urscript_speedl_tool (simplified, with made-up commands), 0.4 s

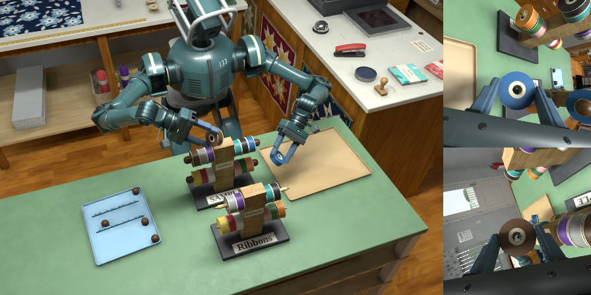R -40 899 890, 90 44 -6, -44 90 -2, 57. L 204 1077 972, -47 57 -67, -76 -65 -3, 56. Base. Camera 1219, 0 73 69, 100 1 0

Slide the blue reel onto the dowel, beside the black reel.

right: speedl(in_tool([0.192, 0.121, -0.003, 0.47, 0.29, 0.32]), a=5)
right: rq_move(142)
left: speedl(in_tool([0.104, 0.035, 0.025, -0.29, 0.12, -0.63]), a=5)
left: rq_move(139)
set_base([0.000, 0.000, 0.000])
